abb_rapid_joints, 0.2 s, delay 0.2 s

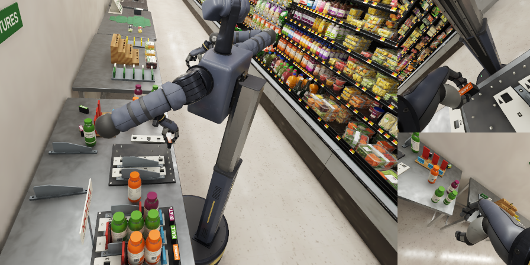R joints 54 114 -66 125 107 -39 -18, 365 -430 317, 1 -1 -100, 91 42 0, 38, tips 15 20 124, 24 74 126, 6 73 125, -10 40 66, -22 39 60. L joints 53 39 -98 122 82 -61 -66, 214 64 91, 1 0 -100, 80 60 0, 13, tips 16 -32 124, 24 -61 125, 6 -60 126, -10 -42 56, -22 -41 51. Torso joints 875. Base. Camera -276 974 921, 28 -76 -59, -88 -45 16
T_ROB_R: MoveAbsJ [54.3,114.2,-65.7,125.1,106.7,-38.8,-18.0], vmax, fine, tool0;
T_ROB_R: g_MoveTo 38.5;
T_ROB_R: Set_thumb [15.1,19.9,124.4];
T_ROB_R: Set_index [23.8,73.6,125.5];
T_ROB_R: Set_middle [6.3,73.2,125.2];
T_ROB_R: Set_ring [-9.9,40.1,65.8];
T_ROB_R: Set_little [-21.6,39.3,59.5];
T_ROB_L: MoveAbsJ [53.4,39.0,-98.5,121.8,82.3,-61.0,-66.2], vmax, fine, tool0;
T_ROB_L: g_MoveTo 13.0;
T_ROB_L: Set_thumb [15.6,-32.1,124.3];
T_ROB_L: Set_index [24.2,-60.6,125.0];
T_ROB_L: Set_middle [6.2,-59.6,125.7];
T_ROB_L: Set_ring [-10.4,-42.3,56.0];
T_ROB_L: Set_little [-22.0,-41.4,50.9];
Set_torso [874.5];
Set_base [0.0,0.0,0.0];

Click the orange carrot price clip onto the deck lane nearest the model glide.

T_ROB_R: Set_thumb [14.9,19.8,124.3];
T_ROB_R: Set_index [23.6,73.6,125.6];
T_ROB_R: Set_middle [6.4,73.5,125.6];
T_ROB_R: Set_ring [-9.9,39.8,66.3];
T_ROB_R: Set_little [-21.4,39.5,59.5];
T_ROB_L: MoveAbsJ [53.0,42.6,-102.6,127.1,80.7,-64.9,-74.2], vmax, fine, tool0;
T_ROB_L: g_MoveTo 0.0;
T_ROB_L: Set_thumb [16.6,-48.0,119.4];
T_ROB_L: Set_index [22.8,-53.4,122.9];
T_ROB_L: Set_middle [5.9,-51.3,122.4];
T_ROB_L: Set_ring [-10.6,-42.5,56.0];
T_ROB_L: Set_little [-21.5,-41.4,50.7];
Set_base [-0.1,0.0,0.0];
